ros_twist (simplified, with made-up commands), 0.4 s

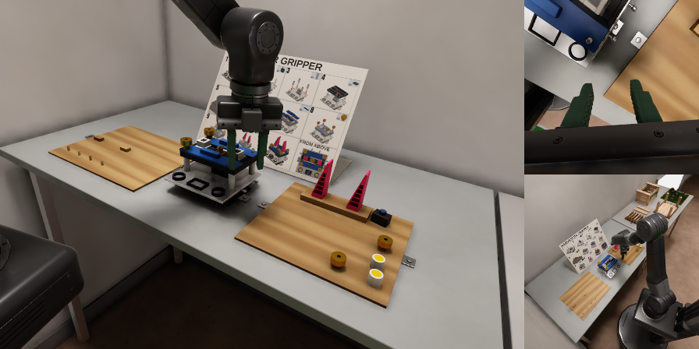R 419 -292 118, 0 0 -100, 46 -89 0, 42. Base. Camera -116 -477 399, 85 24 -47, 31 -95 7

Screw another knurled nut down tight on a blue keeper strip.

twist: {linear: {x: -0.083, y: -0.209, z: -0.056}, angular: {x: 0.01, y: 0.00, z: 0.64}}
gripper: {position: 0.042}
cmd_vel: {linear: {x: 0.000, y: 0.000}, angular: {z: 0.000}}
